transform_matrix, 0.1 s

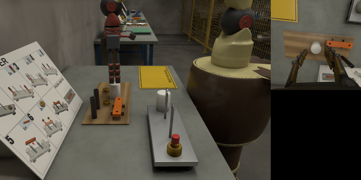R 541 -109 110, 0 0 -100, 20 98 0, 68. Camera 731 699 410, -30 -86 -41, -94 33 0
matrix: -0.980 0.198 0.000 0.541 0.198 0.980 -0.002 -0.109 -0.001 -0.002 -1.000 0.110; gripper: 0.068

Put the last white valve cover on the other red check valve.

matrix: -0.979 0.206 0.004 0.541 0.206 0.979 0.005 -0.109 -0.003 0.006 -1.000 0.100; gripper: 0.064
